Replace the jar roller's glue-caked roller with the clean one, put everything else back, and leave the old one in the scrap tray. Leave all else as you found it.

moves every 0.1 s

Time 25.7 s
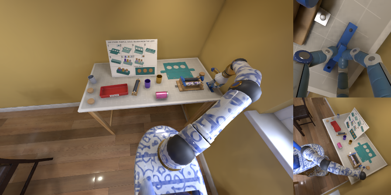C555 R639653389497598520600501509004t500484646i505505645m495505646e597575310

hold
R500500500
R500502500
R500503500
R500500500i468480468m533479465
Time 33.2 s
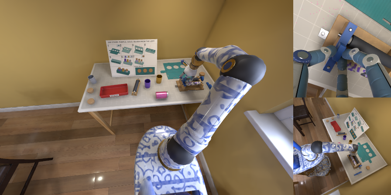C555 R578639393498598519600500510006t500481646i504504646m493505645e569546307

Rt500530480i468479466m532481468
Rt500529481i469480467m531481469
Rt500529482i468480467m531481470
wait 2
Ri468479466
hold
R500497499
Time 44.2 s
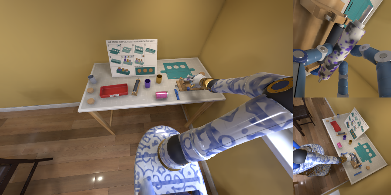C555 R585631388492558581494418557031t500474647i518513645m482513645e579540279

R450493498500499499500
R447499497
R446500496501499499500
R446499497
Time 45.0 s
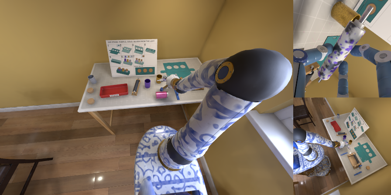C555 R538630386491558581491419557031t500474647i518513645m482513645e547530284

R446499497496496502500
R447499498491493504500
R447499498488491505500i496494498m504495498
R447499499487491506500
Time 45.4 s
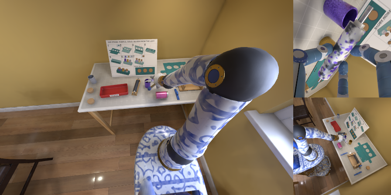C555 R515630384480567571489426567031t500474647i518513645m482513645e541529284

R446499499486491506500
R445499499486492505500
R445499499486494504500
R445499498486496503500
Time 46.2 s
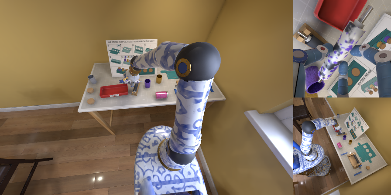C555 R468630382472589536484459590031t500474647i518513646m482513645e530535300

R444498498488501493500
R445499497489502491500
R446501497489502490500
R447508498488501489500
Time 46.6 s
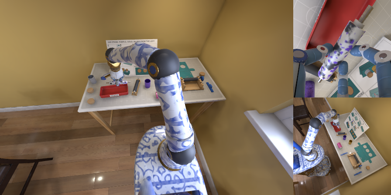C555 R444631381486597520482478596031t500474647i518513646m482513645e513545313

R452516499489501488500
R467523500492501490500
R484524500495501494500
R496515500498500497500i497493498m503494498
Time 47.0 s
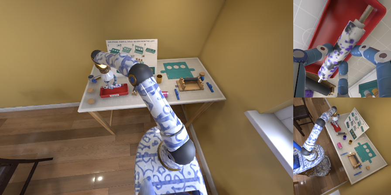C555 R433641380500600508482492598031t500474647i519513646m482513645e495564322

hold
R500499500i495495498m504495498
hold
R500501500
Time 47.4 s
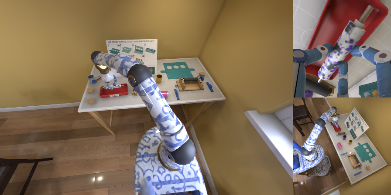C555 R433641380500600509481491598031t500474647i518513646m482513645e494565322

R499510501500502499500
R498519502501503498500
R497522502
R499520500500501499500
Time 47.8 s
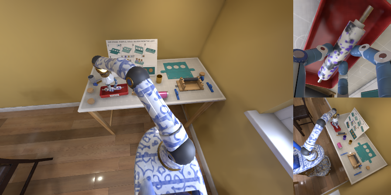C555 R432649381502600509484491598031t500474647i518513646m482513645e492568323

R500518500
R500515500
R501508500
hold
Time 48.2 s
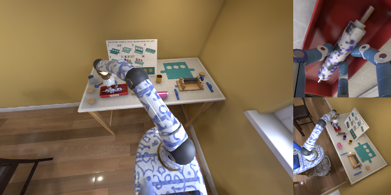C555 R432654381502600509484491598030t500474647i518514645m483513645e490571324

R500505500
Ri497493497
R500500500500500500500
hold
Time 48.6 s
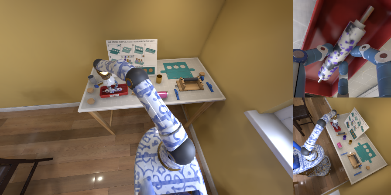C555 R432653381502600509484491598030t500474647i518514645m483513645e491570324

hold
hold
R500499500
hold
R500500500
hold
R500499500
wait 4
R500500500t500505498i498497499m502497499
Rt500501500i500499500m500499500
Rt500499500i501500500m499500500
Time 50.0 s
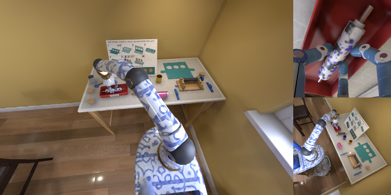C555 R432653381502600509484491598031t500473647i518514645m483513645e491570324

Rt500499500i502501500m498501500
Rt500498500i502501500m498501500
Rt500498499i503501500m497502500
Rt500493500i508504501m491504501
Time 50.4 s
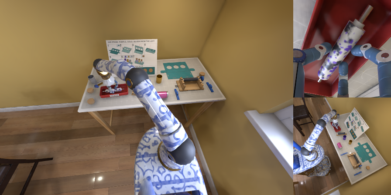C555 R432653381502600509484491598036t500471647i520515645m480515645e491570324

Rt500493500i509503501m490504501
Rt500495500i508502501m491503501
hold
Rm497500500
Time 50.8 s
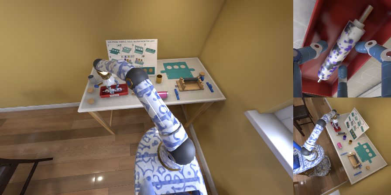C555 R432653381502600509484491598054t500464647i529517646m470518646e491570324

Ri502501500
hold
hold
R501488498t500496499i504502500m496502500
R503476497500497500500
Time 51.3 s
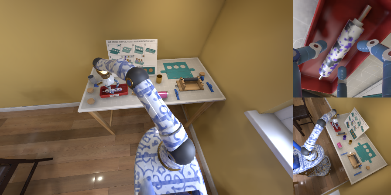C555 R432650380502600509483491598060t500462646i533519646m467519646e491569323

R516474499500486502500t500497500
R530479502500475504500
R539486505500471505500
R542492505501470505500
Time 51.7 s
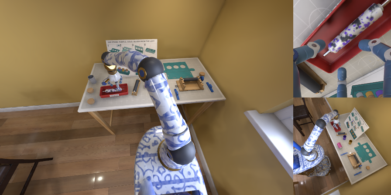C555 R445642381493599509450489586064t500460647i535520646m465520646e504558322

R543496505501470505500
R544497505502470505500
R545498506503470505500
R545499506504470505500
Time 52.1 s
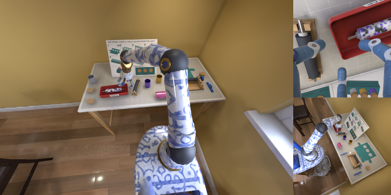C555 R464641383481598507419481555064t500460647i535520646m465520646e524550322

R544499506505471505500
R541499505505472505500
R532499504504478504500e536502501
R522499503503485503500
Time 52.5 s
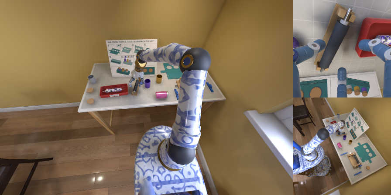C555 R479641385472596505406472521064t500460647i535520646m465520646e541549322

R512500502502492502500
hold
hold
hold
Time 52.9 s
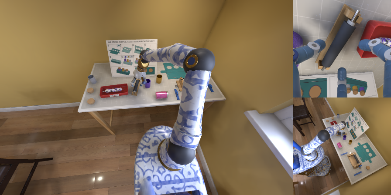C555 R481641386471595505406470516064t500460647i535520646m465520646e545550322

R497512505499500499500
R495524510
R493527509
R494522503
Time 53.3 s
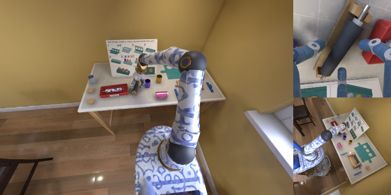C555 R479650388471596504406471516064t500460647i535520646m465520646e543555327

R496512500
hold
hold
hold
Rt500503500i498499500m502499500
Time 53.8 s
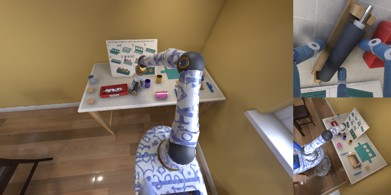C555 R478652388472596504406471516064t500460647i535520646m465520646e542556329

Rt500509500i493496500m507496500
Rt500512500i490494500m510494500
Rt500512500i490494500m510494500
Rt500512500i490494500m510494500
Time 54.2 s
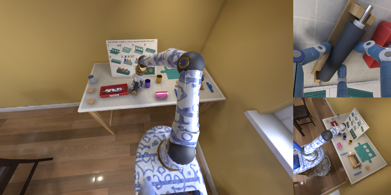C555 R478652388472596504406471516043t500472647i526515646m474515647e542556329

Rt500505500i490495500m510494500
Rt500503498i498498498m503498498
Rt500506496i496496496m505495496
Rt500508496i496495496m505495496
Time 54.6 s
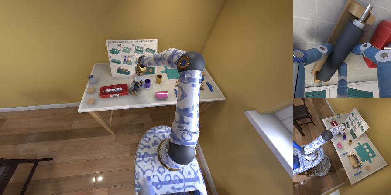C555 R478652388472596504406471516036t500473647i522513646m478514646e542556329

Rt500510497i495495498m506494497
Rm505494498
Ri496495499
hold
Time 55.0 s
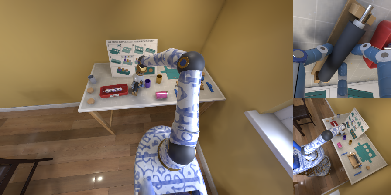C555 R478652388472596504406471516035t500474647i521513646m479514646e542556329

R500497500
R500484500t500509497i496494498m504493498
R502470500502501502500
R511461499507508507500
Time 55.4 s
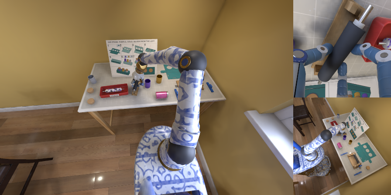C555 R478646388470595506406470516035t500474647i521513646m478513646e543553326

R521458498512514513500
R534465497515516515500i497493498
R544477497515516514500i494495497m507496497
R550488498513515512500
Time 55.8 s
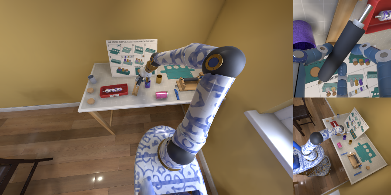C555 R491631388457584533419448527034t500474647i521513646m479513646e555540306

R553495498512515510500
R553499498512516507500
R553500498512518504500m504494498
R552501498511520501500
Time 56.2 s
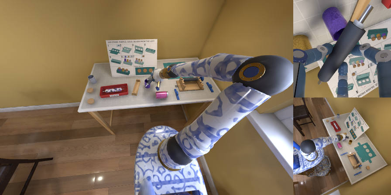C555 R513629388459571558434433534033t500474647i520513645m481513645e568538292

R552501498510522499500
R551501498510524498500
R550500498509525498500
R552500499506522502500
